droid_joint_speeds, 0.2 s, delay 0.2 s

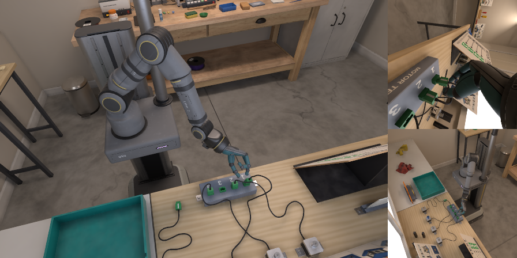R joints -69 37 -12 124 15 -38 -61, 364 374 86, 76 0 -65, 1 100 0, 9, tips 13 25 104, 13 56 105, 5 37 62. Torso joints 586. Base. Camera 742 150 783, -67 12 -73, 24 97 -7

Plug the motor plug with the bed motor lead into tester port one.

[-0.01, 0.02, 0.00, -0.02, 0.01, 0.00, 0.00, 0.91, 0.000, 0.000, 0.000, 0.000, 0.000, 0.000, 0.000, 0.000, 0.000, 0.000, 0.000, 0.000, 0.00]
